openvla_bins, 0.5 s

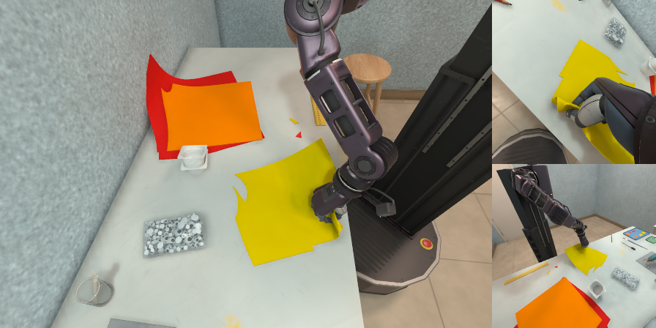R 201 129 559, 40 58 71, -91 29 29, 0, tips 13 36 102, 14 42 103, 6 38 53, -8 36 47, -18 35 43. Camera 564, -6 -60 -80

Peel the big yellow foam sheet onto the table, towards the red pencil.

112 121 137 131 146 149 0 128 128 128 128 128 128 128 128 128 128 128 128 128 128 128
